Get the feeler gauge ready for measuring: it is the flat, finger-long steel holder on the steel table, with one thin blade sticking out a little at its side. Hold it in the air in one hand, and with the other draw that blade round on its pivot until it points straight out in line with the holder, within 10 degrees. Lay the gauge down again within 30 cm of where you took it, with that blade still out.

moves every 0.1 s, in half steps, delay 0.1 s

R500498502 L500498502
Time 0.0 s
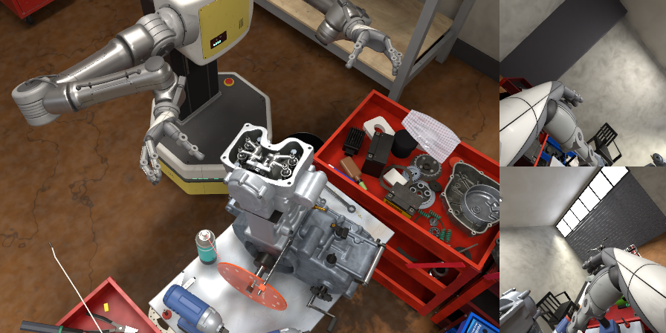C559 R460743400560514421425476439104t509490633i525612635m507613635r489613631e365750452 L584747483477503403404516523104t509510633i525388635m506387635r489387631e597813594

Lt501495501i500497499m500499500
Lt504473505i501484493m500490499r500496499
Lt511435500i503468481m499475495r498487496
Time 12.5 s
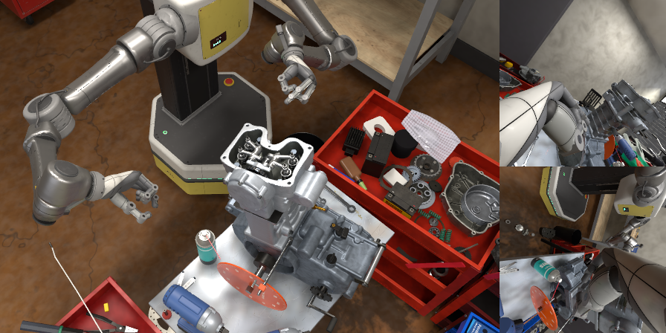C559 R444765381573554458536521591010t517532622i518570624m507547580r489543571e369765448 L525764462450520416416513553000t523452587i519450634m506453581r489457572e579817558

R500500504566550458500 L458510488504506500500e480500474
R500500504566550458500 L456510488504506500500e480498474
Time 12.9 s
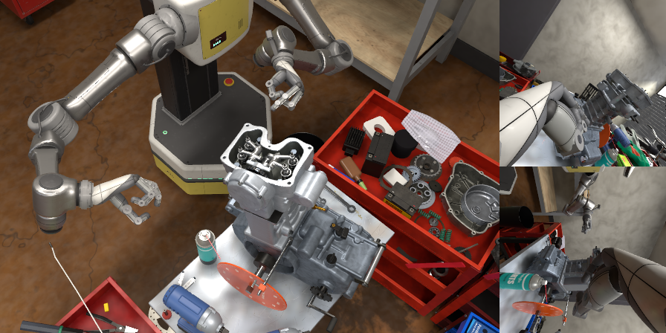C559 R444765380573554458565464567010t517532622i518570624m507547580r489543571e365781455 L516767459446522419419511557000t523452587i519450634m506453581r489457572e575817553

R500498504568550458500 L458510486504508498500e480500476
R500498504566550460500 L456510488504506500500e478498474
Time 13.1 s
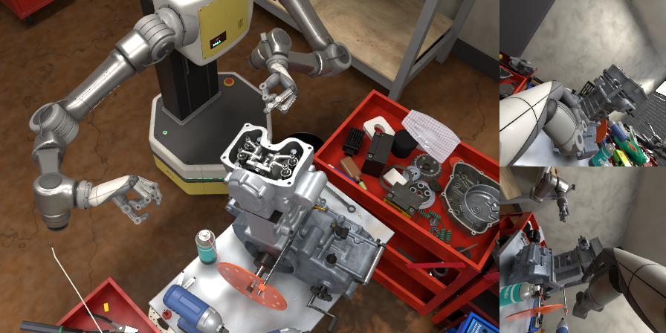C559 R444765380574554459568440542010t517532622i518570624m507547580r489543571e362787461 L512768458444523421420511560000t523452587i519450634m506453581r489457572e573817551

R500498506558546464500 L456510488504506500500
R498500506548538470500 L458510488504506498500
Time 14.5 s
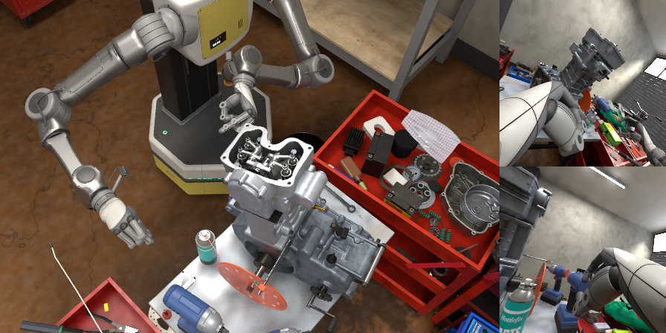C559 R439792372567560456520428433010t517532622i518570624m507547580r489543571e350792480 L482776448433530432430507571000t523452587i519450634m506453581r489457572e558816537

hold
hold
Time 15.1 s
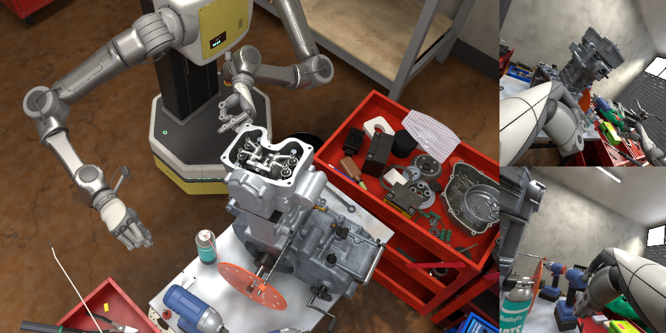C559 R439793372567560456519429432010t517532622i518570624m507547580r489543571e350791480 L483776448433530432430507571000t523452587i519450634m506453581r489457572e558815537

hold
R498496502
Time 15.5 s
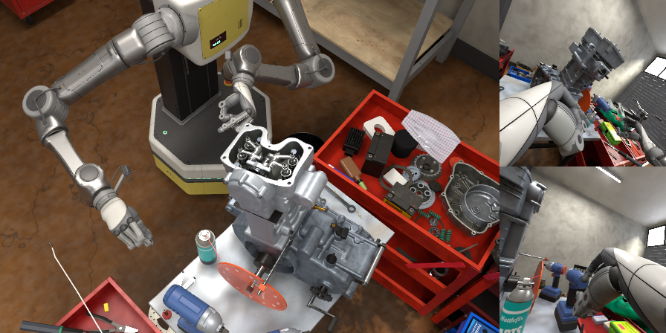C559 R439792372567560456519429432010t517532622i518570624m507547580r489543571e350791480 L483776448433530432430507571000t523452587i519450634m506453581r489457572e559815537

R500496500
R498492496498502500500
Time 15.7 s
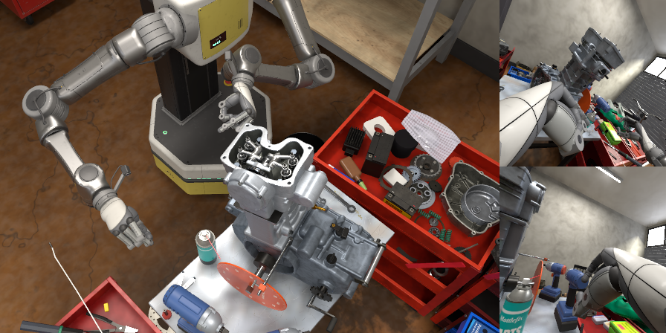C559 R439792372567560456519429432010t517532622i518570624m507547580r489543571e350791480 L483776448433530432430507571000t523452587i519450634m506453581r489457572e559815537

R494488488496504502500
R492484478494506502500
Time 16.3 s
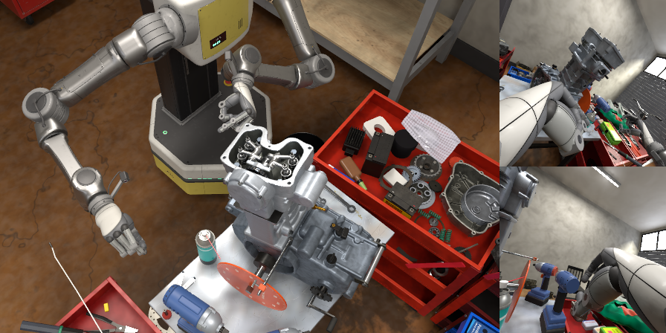C559 R435788362560560448517426435010t517532622i518570624m507547580r489543571e352789475 L483776448433530432430507571000t523452587i519450634m506453581r489457572e559815537

R484518458504510518500e512494476
R486526462508508522500e512490474
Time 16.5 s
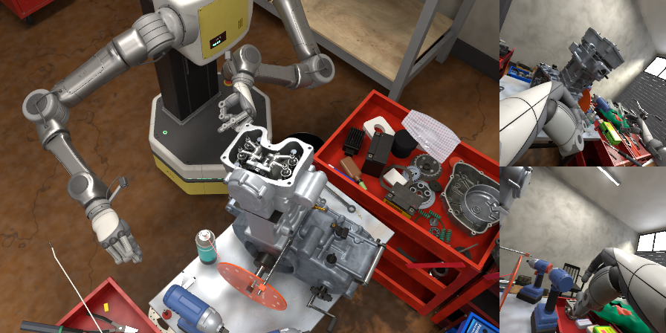C559 R433790357555564447519428433010t517532622i518570624m507547580r489543571e353788473 L483776448433530432430507571000t523452587i519450634m506453581r489457572e559815537

R490538470512506524500e512488474
R498546482514500526500e512486474
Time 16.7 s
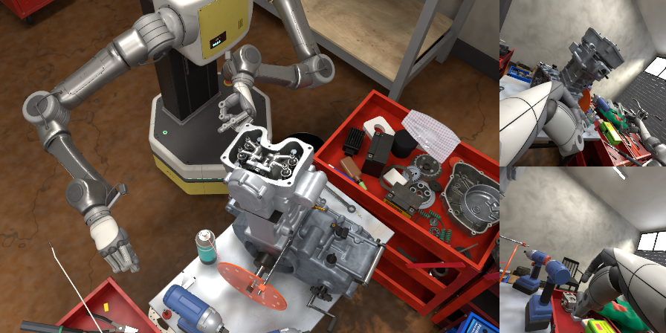C559 R432795354549571449523433430010t517532622i518570624m507547580r489543571e354787470 L483776448433530432430507571000t523452587i519450634m506453581r489457572e559815537

R506552492516494528500e514488474
R514554504516486528500e514486474
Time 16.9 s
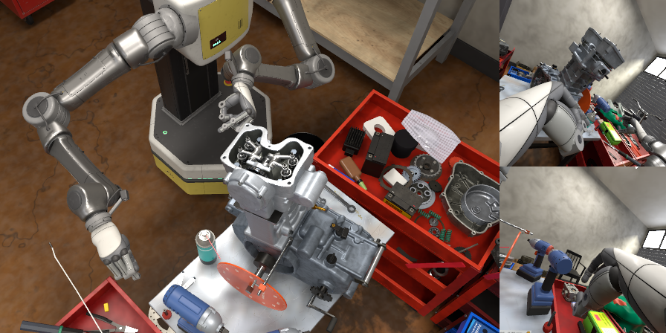C559 R432801352542578454531440427010t517532622i518570624m507547580r489543571e355785468 L483776448433530432430507571000t523452587i519450634m506453581r489457572e559815537

R522552516516480528500e512484476
R526548524516476524500e512484476
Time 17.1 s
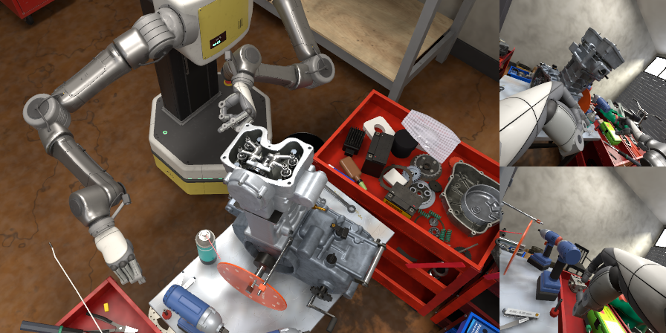C559 R434807354537584461542448426010t517532622i518570624m507547580r489543571e356784466 L483776448433530432430507571000t523452587i519450634m506453581r489457572e559815537

R528540530514474520500e510484480
R528532532512474516500e508484484
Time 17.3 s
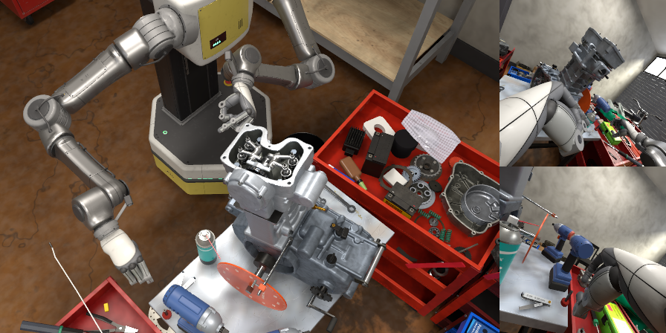C559 R437812357534589469553455428010t517532622i518570624m507547580r489543571e357783464 L483776448433530432430507571000t523452587i519450634m506453581r489457572e559815537

R524524532510478514500e508486484
R520516526506482510500e506490488
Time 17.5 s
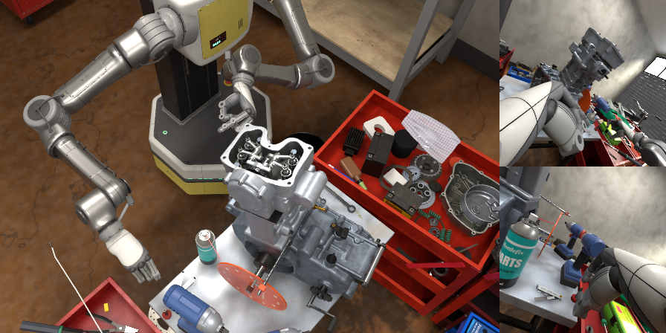C559 R439816360532592475561460431010t517532622i518570624m507547580r489543571e358782463 L483776448433530432430507571000t523452587i519450634m506453581r489457572e559815537

R514508520504486506500e506492490
R508502512502492502500
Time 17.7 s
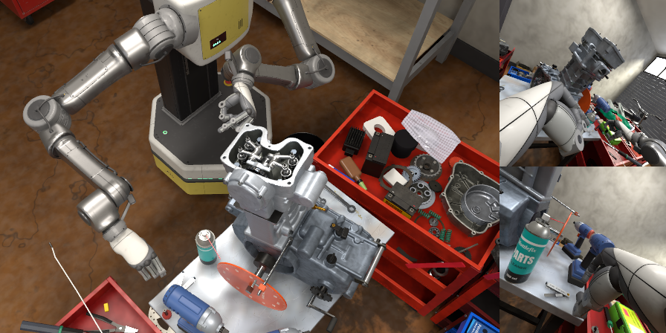C559 R441817363531593478565463434010t517532622i518570624m507547580r489543571e358781462 L483776448433530432430507571000t523452587i519450634m506453581r489457572e559815537

hold
hold
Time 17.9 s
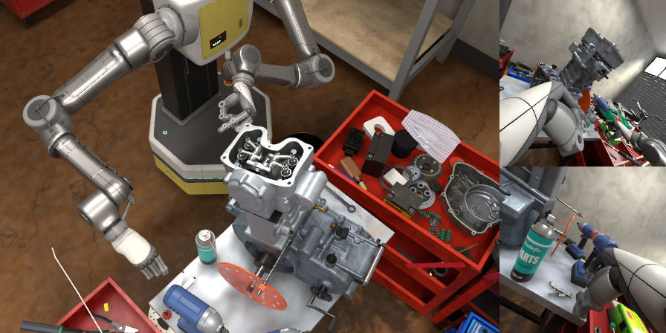C559 R441817363531593479566463435010t517532622i518570624m507547580r489543571e359781462 L483776448433530432430507571000t523452587i519450634m506453581r489457572e559815537

hold
R510504500504500504500
R524512500508500510500
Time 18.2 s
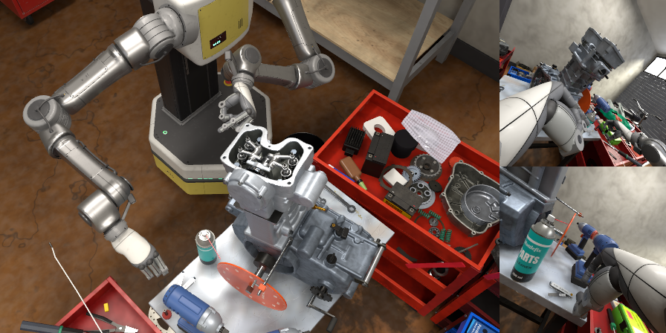C559 R441817363531593479566463435010t517532622i518570624m507547580r489543571e359780461 L483776448433530432430507571000t523452587i519450634m506453581r489457572e559815537

R540520498512498518500
R550526498514498522500
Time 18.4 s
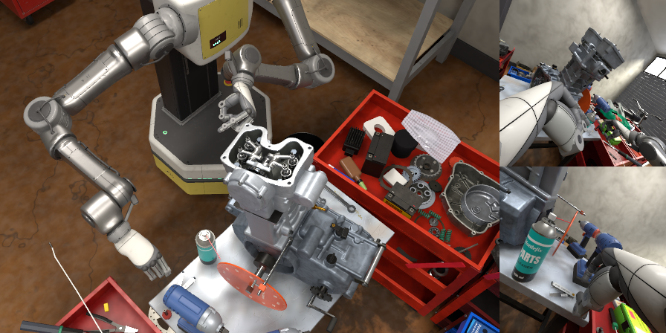C559 R445820363527595483568469434010t517532622i518570624m507547580r489543571e362778457 L483776448434530432430507571000t523452587i519450634m506453581r489457572e559815537

R552528498516500524500
R552532498516500524500
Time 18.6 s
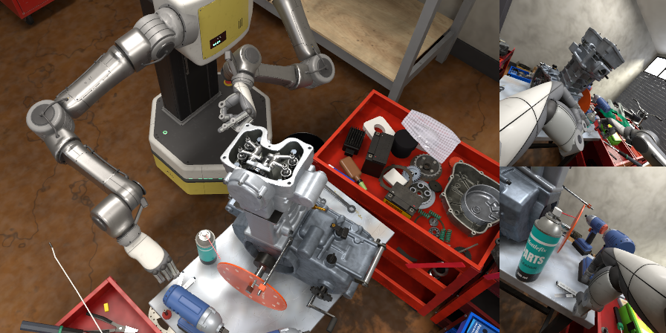C559 R450823363518598489571479433010t517532622i518570624m507547580r489543571e367776451 L483776448434530432430507571000t523452587i519450634m506453581r489457572e559815537

R552536496516498524500
R550542496514498522500
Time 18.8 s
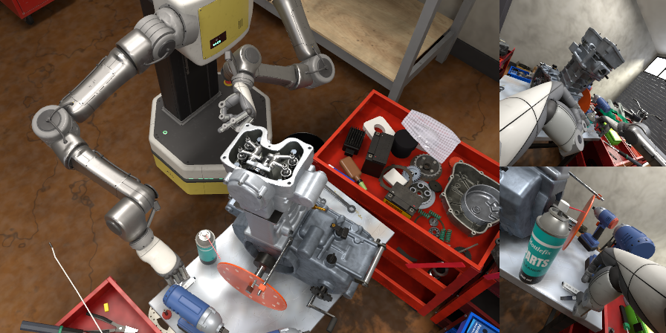C559 R455827362509599495572490432010t517532622i518570624m507547580r489543571e374777445 L483776448434530432430507571000t523452587i519450634m506453581r489457572e558815537

R534542498508500514500
R516538500502500506500
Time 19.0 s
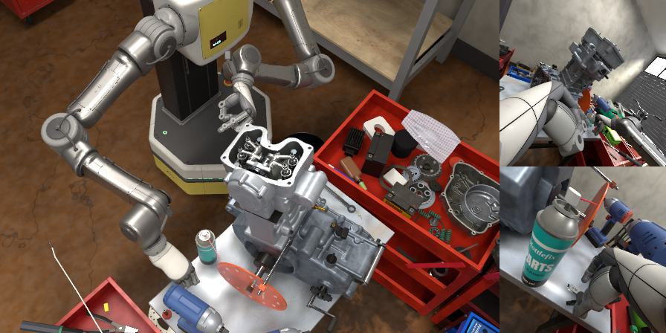C559 R460832362502600500573499432010t517532622i518570624m507547580r489543571e379779442 L483776448434530432430507571000t523452587i519450634m506453581r489457572e558815537

R504532502500500502500
R500524502
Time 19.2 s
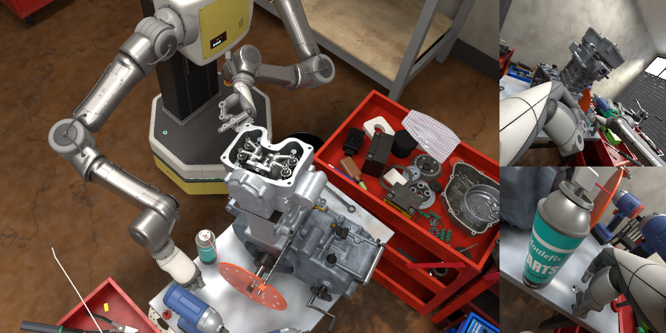C559 R460836362500600500573500432010t517532622i518570624m507547580r489543571e381782442 L483776448433530432430507571000t523452587i519450634m506453581r489457572e558815537

R500520502
R500514502
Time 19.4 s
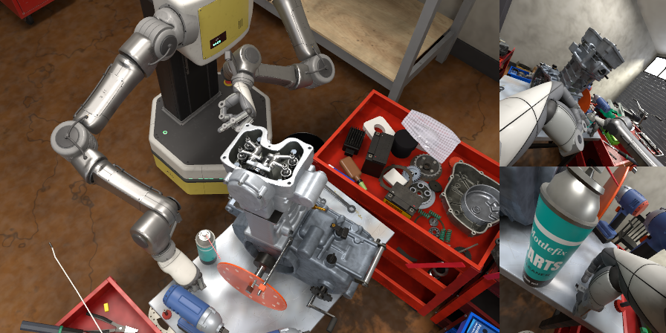C559 R461839362500600501573501432010t517532622i518570624m507547580r489543571e381783442 L483776448433530432430507571000t523452587i519450634m506453581r489457572e559815537

hold
hold
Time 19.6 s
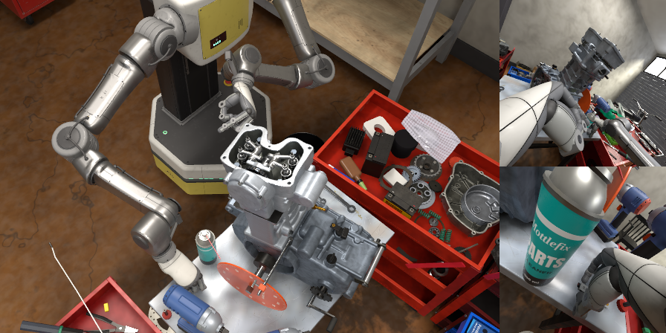C559 R461840362500600500573500432010t517532622i518569623m507547580r489543571e381784442 L483776448433530432430507571000t523452587i519450634m506453581r489457572e559815537

Rt500501500i499500501
R500500504t501504500i500496501
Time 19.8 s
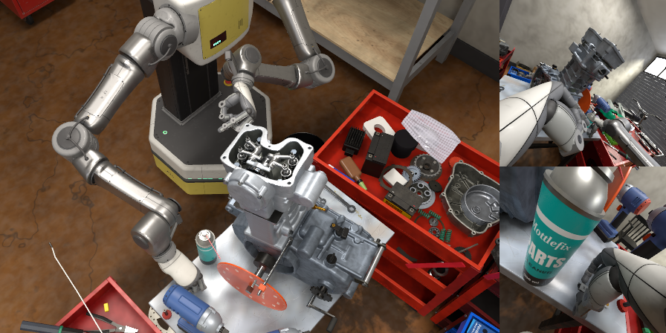C559 R461840362500600500573500432010t517532622i518569623m507547580r489543571e381784442 L483776448433530432430507571000t523452587i519450634m506453581r489457572e559815537

hold
R498498504t501504500i501496500
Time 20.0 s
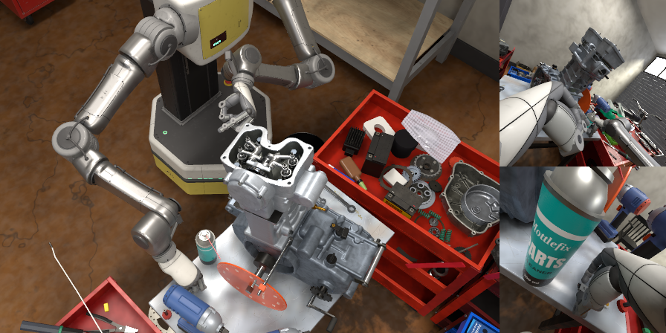C559 R461840362500600500573500432006t517535622i518566623m507547580r489543571e381784442 L483776448433530432430507571000t523452587i519450634m506453581r489457572e559815537

Rt501504500i501495500
R498496502t500504500
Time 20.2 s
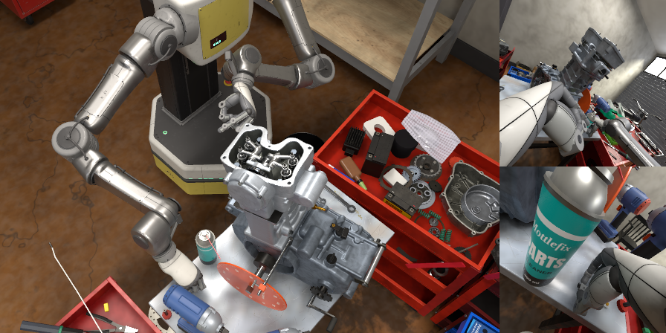C559 R461840362500600500573500432003t517537622i519565623m507547580r489543571e381784442 L483776448433530432430507571000t523452587i519450634m506453581r489457572e558815537

Rt499500500i499500500
R500496502t500503499i500498498m500500499r500500499 L500498502
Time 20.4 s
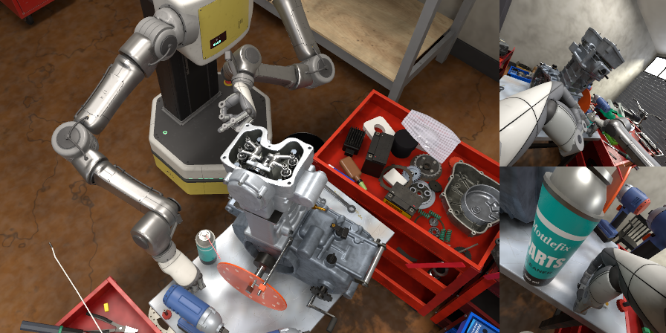C559 R461839362500600500573500432002t517537622i519564624m507547580r489543571e381783442 L483776448433530432430507571000t523452587i519450634m506453581r489457572e558815537

Rt501506498i501495497m500500496r500500497
R500494502t500506498i501494497
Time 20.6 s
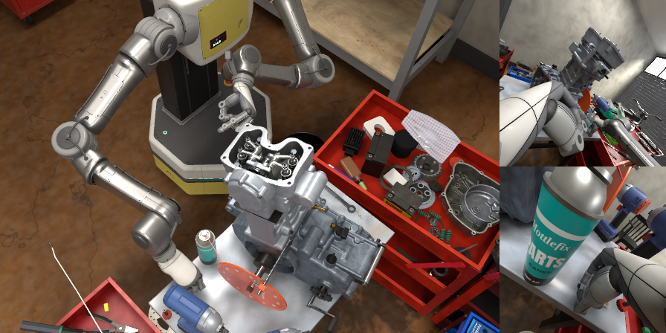C559 R461840362500600500573500432002t518538622i519564623m507547579r489543570e381783442 L483776448433530432430507571000t523452587i519450634m506453581r489457572e558815537

Rt500506498i501494498m500500497r500500497
Rt500505498m500500497r500500497
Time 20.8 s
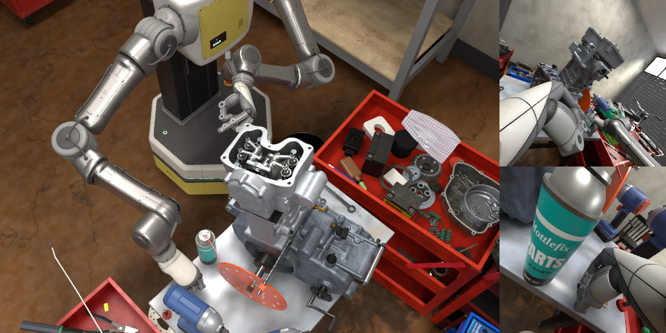C559 R461839362500600500573500432000t518539621i519563623m507547576r489543568e381783442 L483776448433530432430507571000t523452587i519450634m506453581r489457572e558815537

Rt500504499m500500497r500500497
Rt499502500i500497499m500500497r500500497
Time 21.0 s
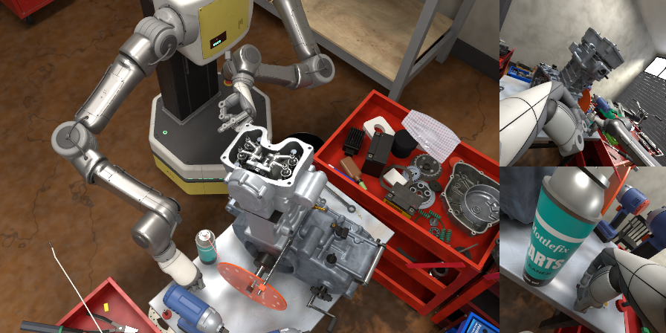C559 R461839362500600500573500432000t518539621i519563623m507547574r489543566e381783442 L483776448433530432430507571000t523452587i519450634m506453581r489457572e558815537

Rm500500497r500501497
R500498504
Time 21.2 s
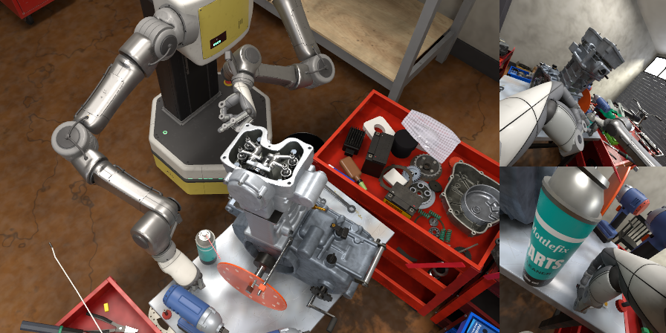C559 R461839362500600500573500432000t518539621i519563623m507547572r489544564e381783442 L483776448433530432430507571000t523452587i519450634m506453581r489457572e558815537

R500492504 L498498500
R498484504t500503499r500501500 L496500498
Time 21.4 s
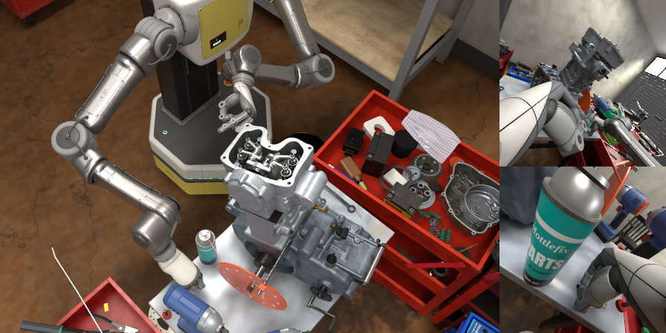C559 R461839362500600500573500432000t518539622i519562623m507547571r489544563e381783442 L482776448433530432430507571000t523452587i519450634m506453581r489457572e558815537

R496466506t500504499i501497499 L494500498
R488452512502500498500t500504499 L494500496
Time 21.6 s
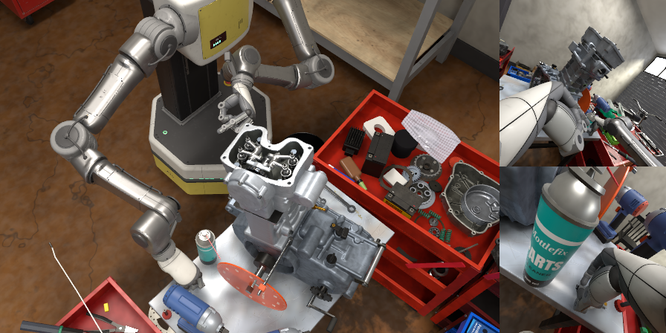C559 R460836362500600500573500432000t518539622i519562623m507547571r489545563e380781442 L482776447433530432430507571000t523452587i519450634m506453581r489457572e558815537

R470444528508502490500t500504499 L494500496
R450446544516506480500t500504499i500496499 L492500494
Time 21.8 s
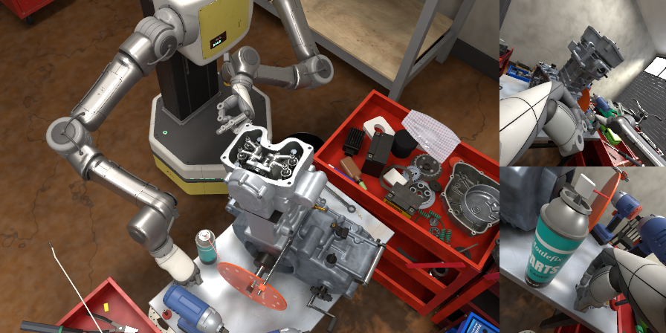C559 R458830365503600503573500431000t518540622i519562623m507547571r489545564e376776444 L481776446433530432430507571000t523452587i519450634m506453581r489457572e557815536

R442454552522508474500t500504499 L492500496e502490490
R444466554524508472500t499503499 L492500496e510480488
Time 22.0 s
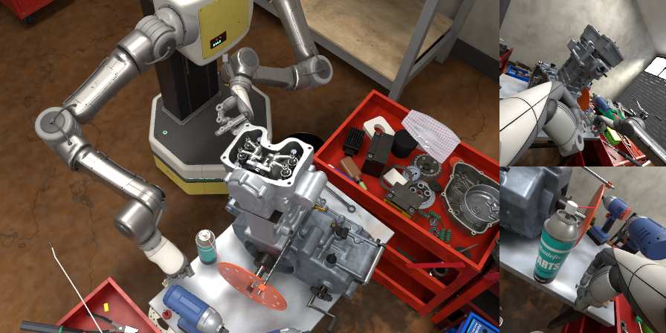C559 R452825370512599510570498429000t518540622i519562623m507547571r489545564e369771448 L480777446433530432430507571000t523452587i519450634m506453581r489457572e557814535

R454470554524506470500 L494500494e512478490
R462466556524506470500 L494500494e508480490
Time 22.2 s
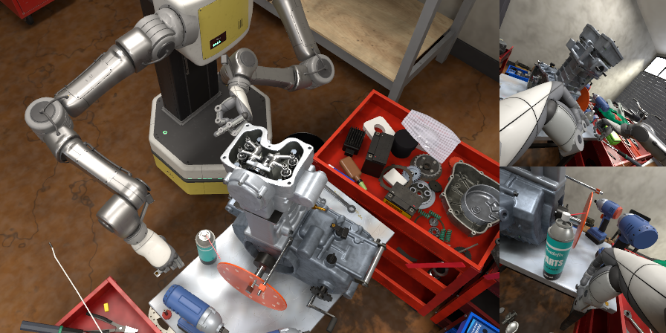C559 R447822376523596517568497427000t518540622i519562624m507547571r489545564e363770454 L480777445433530432430507571000t523452587i519450634m506453581r489457572e558812534

R476460560524508472500t500504498 L494500494e502488492
R490454564524508472500t500504498 L494500494e494494492
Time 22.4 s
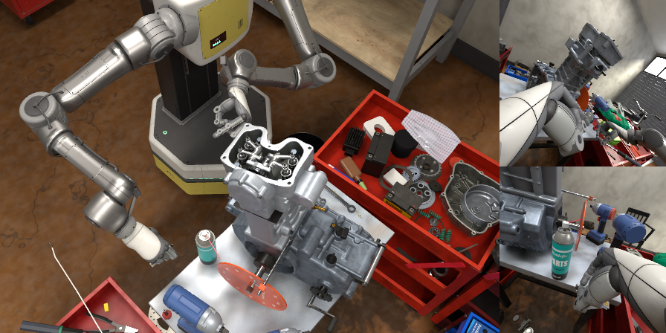C559 R445818382533591524566496425000t518540622i519562624m507547571r489545564e359772459 L479777444433530432430507571000t523452587i519450634m506453581r489457572e559811534

R502446566524506472500t500504499 L492500494
R512442568524506470500t500504499 L492502494
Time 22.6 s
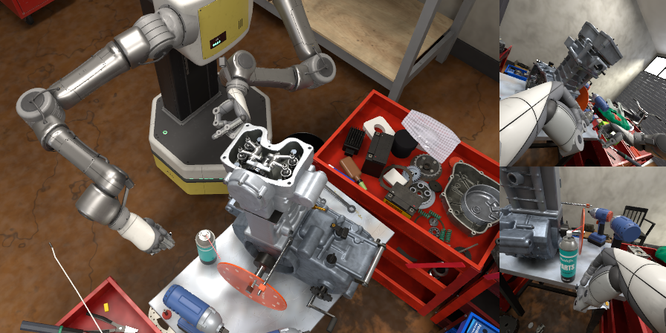C559 R445813389543585530563495423000t518540622i519562624m507547571r489545564e355774464 L478777443433530432430507571000t523452587i519450634m506453581r489457572e558810533

R522438570524508470500t500504499 L492500494e500490492
R530436572526508472500 L492500496e506480490
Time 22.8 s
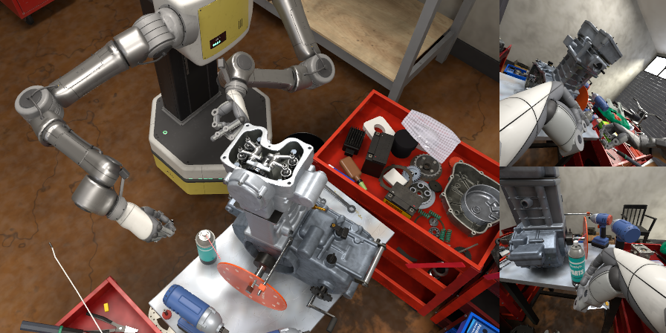C559 R448806396553577536561495421000t518540622i519562624m507547571r489545564e353777468 L477778442433530432430507571000t523452587i519450634m506453581r489457572e558810532

R536434572524506472500 L494500496e508478488
R540434570522506472500 L494500494e506480490
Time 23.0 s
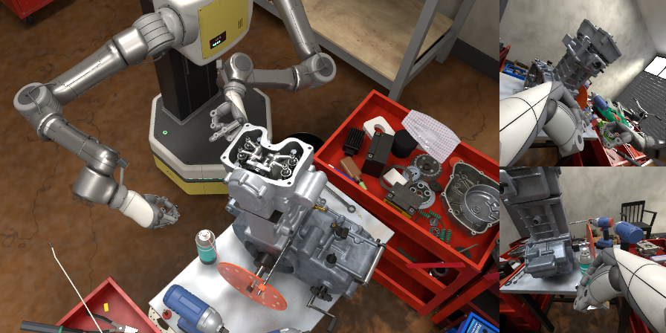C559 R452799404561569540558497419000t518540622i519562624m507547571r489545564e351778472 L477778441433530432430507571000t523452587i519450634m506453581r489457572e559807531

R540434570522506472500t500505498i501495498 L494500494e500486490
R540432570522506472500 L492500494e496492492
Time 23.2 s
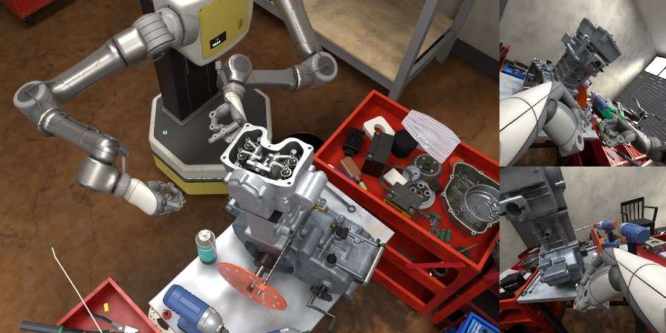C559 R457792411568559544556497417000t518540622i519562624m507547571r489545564e349780475 L476778440433530432430507571000t523452587i519450634m506453581r489457572e559806530

R540436568522506474500 L492500496e498490492
R538442562520506476500 L494498496e502484492
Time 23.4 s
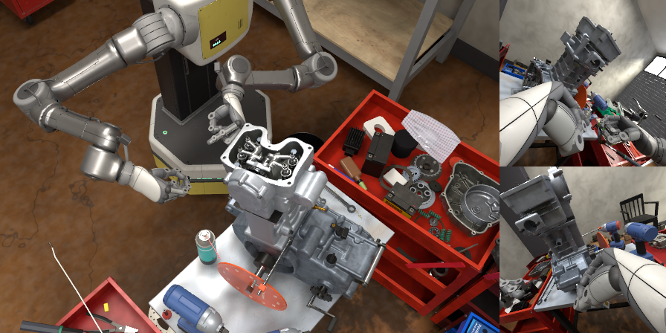C559 R461785418574549546553499415000t518540622i519562624m507547571r489545564e348780477 L475778439433530432430507571000t523452587i519450634m506453581r489457572e559805530

R528456548514504480500 L496500496e502488494
R518470532510502486500
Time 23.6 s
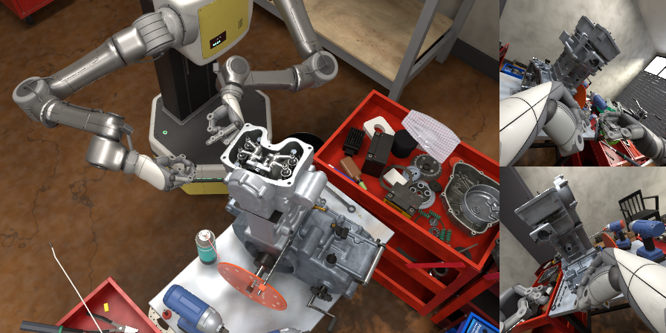C559 R464780424578541547552500414000t518540622i519562624m507547571r489545564e347781479 L475778439433530432430507571000t523452587i519450634m506453581r489457572e559804529

R508484516
hold
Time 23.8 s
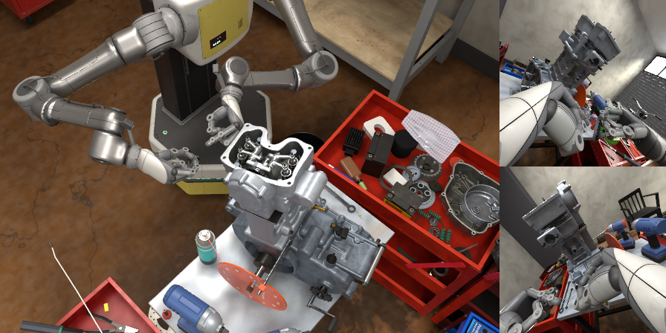C559 R466778426579538548551501414000t518540622i519562624m507547571r489545564e347781480 L474779438433530432430507571000t523452587i519450634m506453581r489457572e559803529

hold
hold
hold
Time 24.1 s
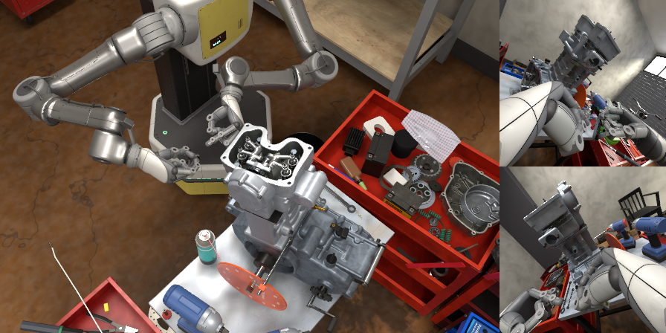C559 R466778426579537548552501414000t518540622i519562624m507547571r489545564e347781480 L474779439433530432430507571000t523452587i519450634m506453581r489457572e559803529

L488500494e498480486
L476500484e498462476
